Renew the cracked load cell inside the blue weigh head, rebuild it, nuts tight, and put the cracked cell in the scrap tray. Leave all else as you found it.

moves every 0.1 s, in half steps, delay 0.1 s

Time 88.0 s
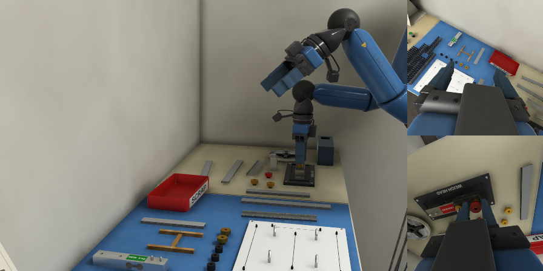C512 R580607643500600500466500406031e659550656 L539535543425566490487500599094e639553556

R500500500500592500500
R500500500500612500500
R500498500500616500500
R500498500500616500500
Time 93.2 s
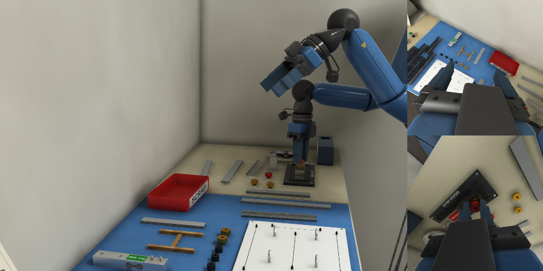C512 R580606643500600500439500421024e659550656 L539535543425566490487500599094e639553556

R502498500500432500507
R502498500500476500500
hold
hold
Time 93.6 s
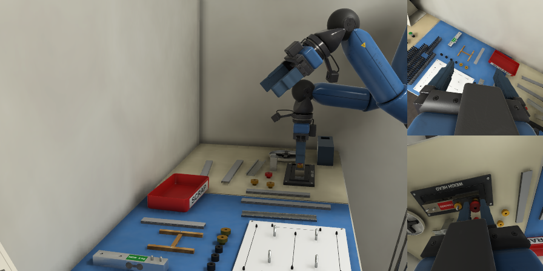C512 R580606643500600500476500403031e659550656 L539535543425566490487500599094e639553556

hold
R500500500500508500500
R498500500500548500500
R498500500500592500500
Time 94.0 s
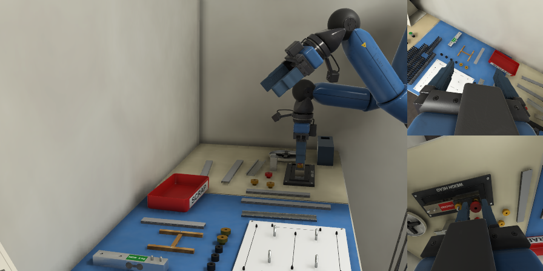C512 R580606643500600500469500405031e659550656 L539535543425566490487500599094e639553556

R500500500500612500500
R500500500500616500500
R500498500500616500500
R500498500500614500500
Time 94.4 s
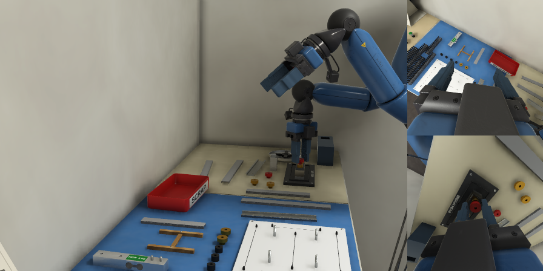C512 R580606643500600500414500449031e659550656 L539535543425566490487500599094e639553556

R500500500500614500500
R502500500500616500500
R502500500500614500500
R500500500500614500500
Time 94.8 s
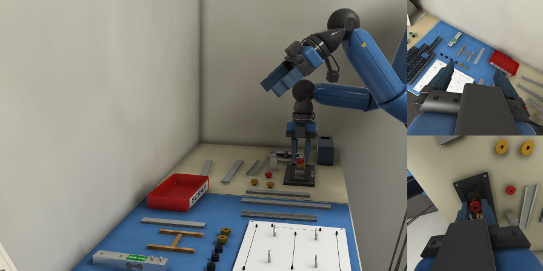C512 R580606643500600500410500543031e659550656 L539535543425566490487500599094e639553556

R500500500500616500500
R500498500500616500500
R500498500500614500500
R500500500500614500500
